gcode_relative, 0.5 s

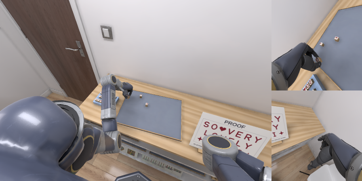R 334 -445 256, 0 0 -100, 68 -73 0, 72, tips 15 -12 123, 15 106 124, 6 44 75, -10 40 66, -22 39 60. L 508 363 88, 0 0 -100, -98 22 0, 6, tips 15 -31 124, 16 -60 126, 7 -44 67, -10 -41 59, -22 -40 53. Base. Head 32 47. Camera 101 42 701, 58 36 -73, 53 -85 0

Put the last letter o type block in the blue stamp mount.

T1 G91 G1 X-0.3 Y0.3 Z0.2 A0.0 B0.0 C0.0 S71.7
T2 G91 G1 X-58.7 Y98.1 Z0.2 A0.1 B0.0 C18.5 S0.0
T2 M100 (middle) 0.1 -1.1 -2.4
T2 M100 (ring) -1.0 -0.7 -1.7
